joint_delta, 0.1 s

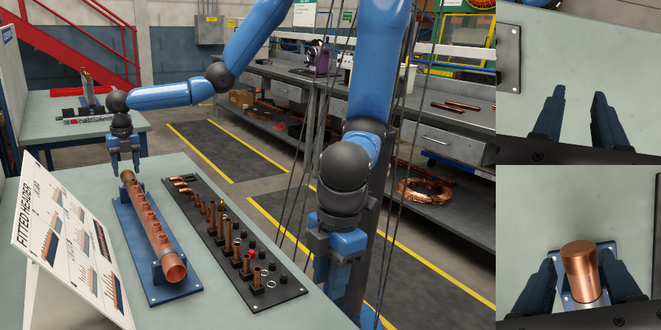R joints 7 30 55 0 -84 -102, 601 -277 83, 0 0 -100, -100 -10 0, 54. L joints 45 -2 107 0 -104 -40, 321 456 128, 0 0 -100, -9 100 0, 32. Torso joints 839. Base. Camera 647 860 555, -36 -85 -38, -93 38 2

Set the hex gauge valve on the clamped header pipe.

R494473589500438536500 L500500501500500500500 B500500500
